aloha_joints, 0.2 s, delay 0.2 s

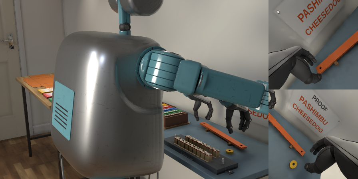R joints 81 28 -89 109 34 -85 87, 524 -81 108, 1 0 -100, 100 -7 1, 39, tips 15 19 124, 24 73 125, 6 74 125. L joints 72 42 -80 83 46 -47 42, 624 232 48, 2 -1 -100, -98 18 -2, 40, tips 15 -19 124, 24 -74 125, 6 -74 125. Torso joints 256. Base. Camera -433 -982 589, 47 85 -24, 87 -49 -3
[1.251, 0.742, -1.390, 1.448, 0.798, -0.822, 0.737, 0.41, 0.015, -0.019, 0.124, 0.024, -0.074, 0.125, 0.006, -0.074, 0.125, 1.410, 0.496, -1.561, 1.899, 0.590, -1.479, 1.523, 0.41, 0.015, 0.019, 0.124, 0.024, 0.073, 0.125, 0.006, 0.074, 0.125, 0.256, 0.000, 0.000, 0.000]

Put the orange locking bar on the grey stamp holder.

[1.247, 0.742, -1.391, 1.454, 0.780, -0.822, 0.748, 0.41, 0.015, -0.019, 0.124, 0.024, -0.073, 0.126, 0.006, -0.074, 0.125, 1.419, 0.423, -1.566, 1.760, 0.589, -1.458, 1.541, 0.42, 0.016, 0.019, 0.124, 0.024, 0.074, 0.125, 0.006, 0.075, 0.125, 0.256, 0.000, 0.000, 0.000]
